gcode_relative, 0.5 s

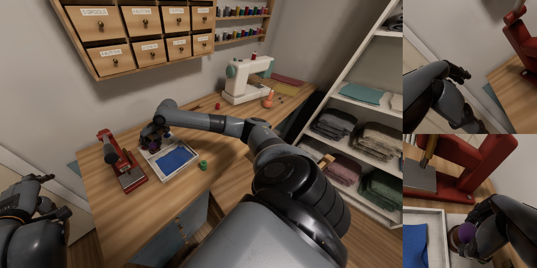R 613 -170 54, 0 0 -100, 59 81 0, 39, tips 17 19 124, 26 74 125, 6 74 125, -14 68 121. L 518 167 156, 43 0 -90, -90 1 -43, 96, tips 17 13 122, 29 -106 123, 6 -107 125, -18 -107 121. Base. Head -41 43. Camera 112 -55 555, 55 -48 -69, -66 -75 0

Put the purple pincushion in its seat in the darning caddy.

T1 G91 G1 X0.3 Y-0.3 Z-12.5 A0.0 B0.0 C0.0 S24.4
